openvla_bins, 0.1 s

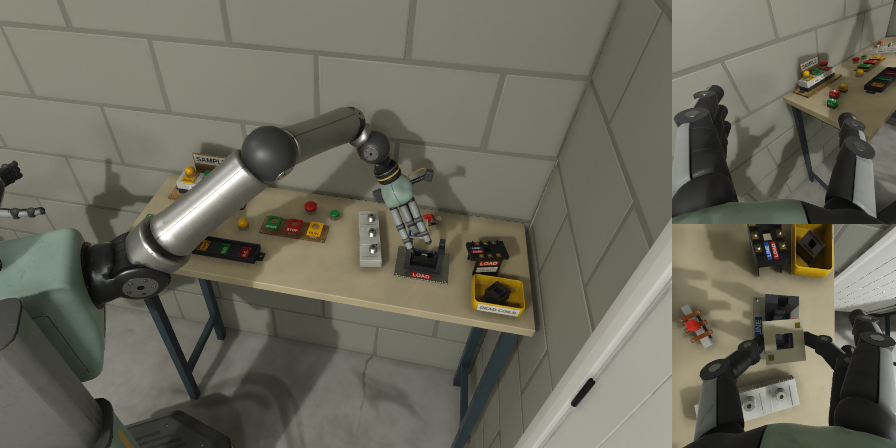R 204 3 1170, 50 77 39, -13 52 -84, 36, tips 0 -28 145, 23 78 145, 0 26 146, -23 78 145. L -801 -86 1209, 74 -42 53, 62 72 -30, 126, tips 0 76 145, 23 -74 147, 0 -74 147, -23 -74 147. Base. Camera 1853, 0 -72 -70

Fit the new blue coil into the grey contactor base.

133 137 134 128 132 132 44 128 128 128 128 128 128 128 128 128 128 128 128 128 128 128 128 128 128 255 128 128 128 128 128 128 128 128 128 128 128 128 128 128 128
